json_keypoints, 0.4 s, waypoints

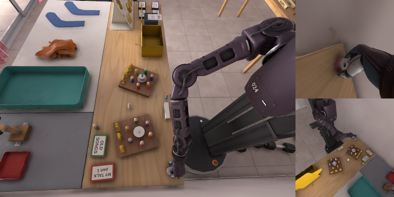R 407 190 17, 42 11 -90, -26 97 0, 23, tips 13 14 104, 13 62 105, 5 36 62, -8 34 55, -18 33 50. Camera 554 181 775, -10 -46 -88, -99 14 4
{"arm": {"points": [356.2, 176.6, 124.8, 412.6, 169.4, 17.0, 401.5, 210.7, 16.9], "thumb": [12.9, 13.9, 104.4], "index": [12.5, 62.3, 105.3], "middle": [4.9, 36.2, 61.8], "ring": [-8.0, 34.1, 55.2], "little": [-17.8, 33.1, 50.1]}}

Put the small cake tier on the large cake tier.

{"arm": {"points": [356.0, 176.6, 125.0, 410.3, 177.7, 17.2, 403.6, 202.4, 17.1], "thumb": [13.4, 28.7, 102.4], "index": [14.3, 47.6, 102.3], "middle": [4.9, 36.2, 58.7], "ring": [-8.0, 34.1, 52.2], "little": [-17.3, 33.1, 47.7]}}
